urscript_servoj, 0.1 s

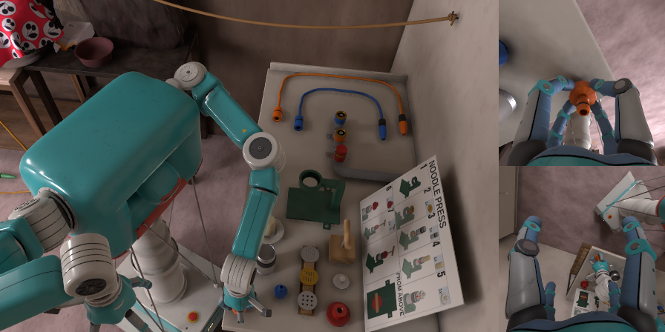R joints 127 92 -90 118 -54 102 142, 328 -329 376, 0 0 -100, 0 100 0, 126, tips 0 -73 123, 72 0 123, 0 72 123, -72 0 123. L joints 96 3 -96 64 -80 68 24, 427 -92 27, 0 -1 -100, 58 -81 0, 33, tips 0 24 123, 22 0 123, 0 -22 123, -24 0 123. Torso joints 403. Base. Camera 659 -439 1147, -32 54 -78, 85 52 1
servoj([2.2100, 1.6122, -1.5689, 2.0532, -0.9346, 1.7729, 2.4840]) # right
rq_move(0) # right
set_thumb([0.000, -0.073, 0.123]) # right
set_index([0.072, 0.000, 0.123]) # right
set_middle([0.000, 0.072, 0.123]) # right
set_ring([-0.072, 0.000, 0.123]) # right
servoj([1.6711, 0.0453, -1.6799, 1.1156, -1.3972, 1.1867, 0.4120]) # left
rq_move(189) # left
set_thumb([0.000, 0.024, 0.123]) # left
set_index([0.022, 0.000, 0.123]) # left
set_middle([0.000, -0.022, 0.123]) # left
set_ring([-0.024, 0.000, 0.123]) # left
set_torso([0.403])
set_base([0.000, 0.000, 0.0000])

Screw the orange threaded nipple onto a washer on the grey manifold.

servoj([1.6741, 0.0490, -1.6785, 1.1229, -1.3965, 1.1877, 0.4157]) # left
rq_move(220) # left
set_thumb([0.000, 0.010, 0.116]) # left
set_index([0.003, 0.000, 0.113]) # left
set_middle([0.000, -0.002, 0.112]) # left
set_ring([-0.004, 0.000, 0.113]) # left
